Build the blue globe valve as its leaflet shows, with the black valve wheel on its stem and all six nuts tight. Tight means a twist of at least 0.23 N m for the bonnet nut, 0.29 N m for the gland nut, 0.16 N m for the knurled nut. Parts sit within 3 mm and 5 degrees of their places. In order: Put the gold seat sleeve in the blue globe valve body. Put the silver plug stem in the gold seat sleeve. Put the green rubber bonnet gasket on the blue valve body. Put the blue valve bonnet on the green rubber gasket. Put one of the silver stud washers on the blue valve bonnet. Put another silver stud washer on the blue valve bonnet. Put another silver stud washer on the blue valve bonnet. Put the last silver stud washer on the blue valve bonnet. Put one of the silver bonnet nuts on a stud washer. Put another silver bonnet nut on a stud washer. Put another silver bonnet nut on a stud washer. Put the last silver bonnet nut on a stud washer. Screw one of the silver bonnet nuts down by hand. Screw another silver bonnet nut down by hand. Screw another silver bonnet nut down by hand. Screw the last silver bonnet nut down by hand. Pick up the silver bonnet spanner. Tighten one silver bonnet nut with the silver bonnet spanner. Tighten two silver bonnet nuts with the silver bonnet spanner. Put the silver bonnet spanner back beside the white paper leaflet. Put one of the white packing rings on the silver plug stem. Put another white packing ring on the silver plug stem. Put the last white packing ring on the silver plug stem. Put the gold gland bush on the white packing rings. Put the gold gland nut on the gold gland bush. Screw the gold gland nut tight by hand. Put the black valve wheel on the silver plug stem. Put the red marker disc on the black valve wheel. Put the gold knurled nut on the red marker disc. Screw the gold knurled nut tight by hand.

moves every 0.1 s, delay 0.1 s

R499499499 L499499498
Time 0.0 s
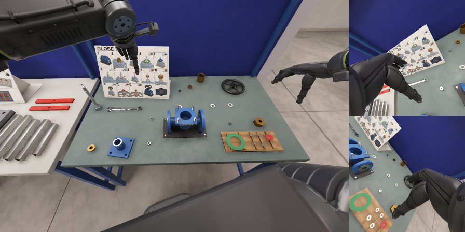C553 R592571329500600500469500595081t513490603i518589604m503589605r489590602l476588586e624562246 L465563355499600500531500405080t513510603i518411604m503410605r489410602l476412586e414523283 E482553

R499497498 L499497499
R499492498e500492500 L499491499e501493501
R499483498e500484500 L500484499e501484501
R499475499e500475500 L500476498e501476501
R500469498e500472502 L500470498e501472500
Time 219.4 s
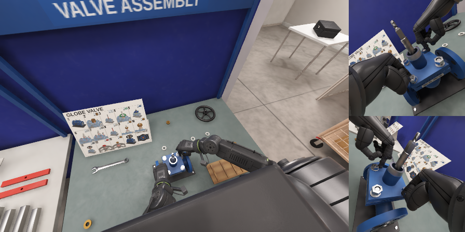C553 R507665310474596492410479537000t518537567i515536603m505537563r491533555l481532550e597608265 L491665291510596525530520407000t518463567i514456606m505463563r491467556l481468550e448623196 E482553

R485499499i499505502 L516500492e509499499
R490499508 L511500488i501507498e504498495
R498499514 L501500486i501508498
R504500514i500499500 L490500488
R509500513 L483500492i500501500
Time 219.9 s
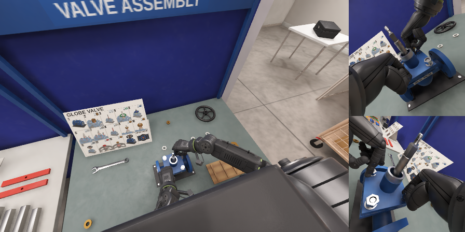C553 R503665312474596491409479537000t518537567i514542605m505537563r491533555l481532550e593611265 L496665287511596525530520407000t518463567i515461604m505463563r491467556l481468550e451623195 E482553

R513500513 L478500496i500498501
R516500509i501496499 L479500502
R517500504i501492498 L483500507
R512500499i501495498 L492500511i499498501
R506499498i501496499 L501499512
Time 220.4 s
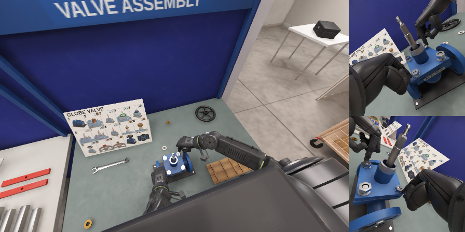C553 R509665316474596492410479537000t518537567i514541605m505537563r491533555l481532550e596608268 L488665287511596524530520407000t518463567i515460605m505463563r491467556l481468550e446623193 E482553

Ri500501500 L510499508
Ri500501500 L514499504
L517500501
L519500497
Ri500501500 L518500492
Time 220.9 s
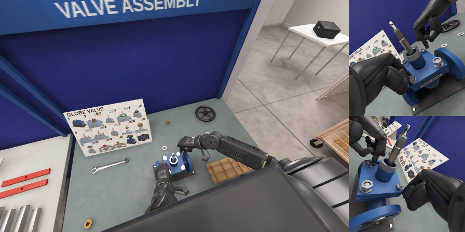C553 R510665316475596492409479537000t518537567i515538604m505537563r491533555l481532550e598607268 L493665291511596525530521407000t518463567i514456606m505463563r491467556l481468550e450624197 E482553

L513499487i501505499
Ri500501500 L501499485
Ri499503501 L490500487i500503499e488498492
L482500492i499500500
Ri500501500 L478500497i500499500
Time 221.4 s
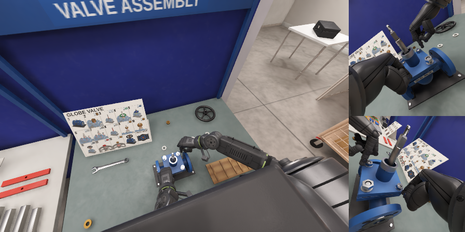C553 R509665316474596492409479537000t518537567i515539604m505537563r491533555l481532550e597607268 L495665287511596525530520407000t518463567i515461604m505463563r491467556l481468550e450623194 E482553

Ri500501500 L479500502i500498501
L483500507i499495502
L491500511
Ri500501500 L500500512
L509500509i500501500
